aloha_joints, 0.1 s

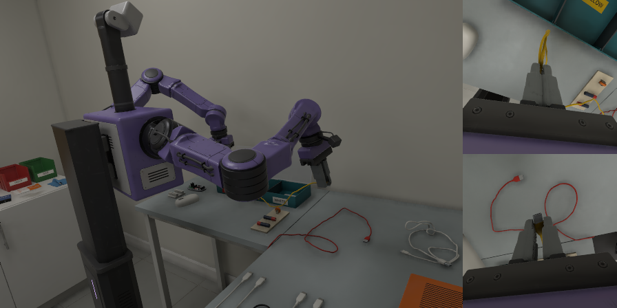R joints 145 101 43 118 34 117 68, 418 -478 212, 16 -15 -98, -99 -4 -15, 14. L joints 126 15 53 108 97 66 85, 437 23 178, 7 -1 -100, 46 -89 4, 4. Torso joints 762. Base. Camera -336 -1012 573, 60 76 -26, 76 -64 -12
[2.196, 0.255, 0.924, 1.888, 1.693, 1.159, 1.483, 0.05, 2.525, 1.767, 0.756, 2.066, 0.601, 2.046, 1.190, 0.15, 0.762, 0.000, 0.000, 0.000]

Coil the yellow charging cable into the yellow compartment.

[2.115, 0.211, 0.925, 1.675, 1.702, 1.171, 1.324, 0.00, 2.554, 1.529, 0.591, 1.910, 0.824, 1.690, 1.381, 0.01, 0.762, 0.000, 0.000, 0.000]
